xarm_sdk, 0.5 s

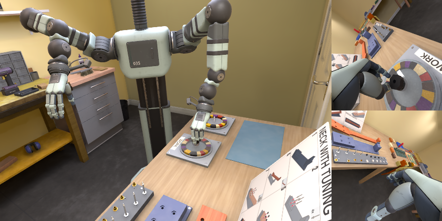R 519 -231 272, 0 0 -100, 100 0 0, 81, tips 13 -10 103, 18 89 104, 3 90 105, -11 90 102. L 447 208 55, 2 -1 -100, -88 47 -2, 0, tips 5 -38 98, 13 -59 105, 6 -37 59, -8 -35 53. Base. Camera 1124 117 526, -90 -3 -43, 1 100 -9
right.set_servo_cartesian([519.2, -231.3, 272.0, 179.9, 0.1, 89.9])
right.set_gripper_position(850)
right.move_thumb(12.5, -10.3, 103.3)
right.move_index(17.7, 89.0, 104.3)
right.move_middle(3.3, 89.6, 105.3)
right.move_ring(-10.5, 89.9, 102.2)
left.set_servo_cartesian([447.1, 208.0, 55.3, -178.8, 0.0, -118.3])
left.set_gripper_position(0)
left.move_thumb(4.6, -38.2, 98.4)
left.move_index(13.0, -58.8, 105.4)
left.move_middle(5.6, -37.1, 58.7)
left.move_ring(-8.4, -34.6, 52.6)
base.move(0.0, 0.0, 0.0)

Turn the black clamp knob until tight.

right.set_servo_cartesian([518.4, -232.8, 272.0, 179.8, 0.1, 89.9])
left.set_servo_cartesian([435.3, 205.5, 50.7, -180.2, -0.7, -92.1])
left.set_gripper_position(303)
left.move_thumb(12.6, -11.4, 104.2)
left.move_index(12.9, -65.8, 105.7)
left.move_middle(5.6, -36.2, 62.7)
left.move_ring(-8.4, -33.3, 55.9)
base.move(-0.3, -0.2, 0.0)
